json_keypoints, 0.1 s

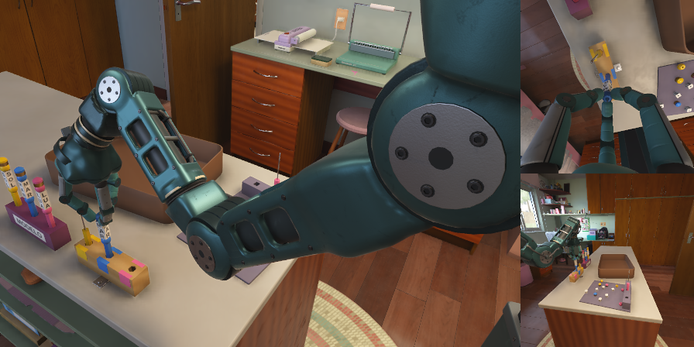R 551 -185 156, 2 0 -100, -90 -44 -2, 12, tips 0 -15 152, 13 7 153, -12 7 153. Base. Camera 158 244 614, 20 -80 -56, -96 -28 6
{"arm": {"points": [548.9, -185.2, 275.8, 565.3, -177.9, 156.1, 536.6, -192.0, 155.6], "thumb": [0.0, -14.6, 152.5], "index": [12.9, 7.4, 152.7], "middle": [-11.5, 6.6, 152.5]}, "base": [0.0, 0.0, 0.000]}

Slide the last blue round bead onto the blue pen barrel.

{"arm": {"points": [548.8, -185.2, 275.0, 559.7, -180.5, 155.2, 541.7, -189.3, 154.9], "thumb": [0.0, -7.8, 149.5], "index": [2.8, 4.4, 148.6], "middle": [-5.2, 3.5, 149.5]}}
